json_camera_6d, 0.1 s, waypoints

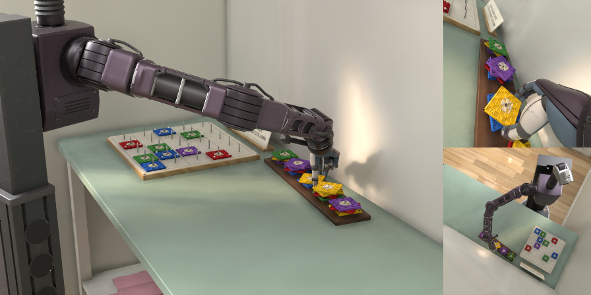R 250 79 1783, 1 94 34, 38 -32 87, 55, tips 13 6 104, 20 73 105, 5 73 105, -8 34 51, -18 33 47. Base. Camera 717, -1 -94 -34
{"arm": {"position": [0.250, 0.079, 1.783], "rotation": [-0.924, -0.120, 0.364, 0.383, -0.323, 0.865], "gripper": 0.055, "thumb": [0.013, 0.006, 0.104], "index": [0.020, 0.073, 0.105], "middle": [0.005, 0.073, 0.105], "ring": [-0.008, 0.034, 0.051], "little": [-0.018, 0.033, 0.047]}, "base": [0.000, 0.000, 0.000]}

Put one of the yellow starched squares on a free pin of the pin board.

{"arm": {"position": [0.250, 0.060, 1.776], "rotation": [-0.924, -0.120, 0.364, 0.383, -0.323, 0.865], "gripper": 0.041, "thumb": [0.012, 0.013, 0.104], "index": [0.020, 0.069, 0.105], "middle": [0.005, 0.070, 0.105], "ring": [-0.008, 0.034, 0.051], "little": [-0.018, 0.034, 0.045]}, "base": [0.000, 0.000, 0.000]}
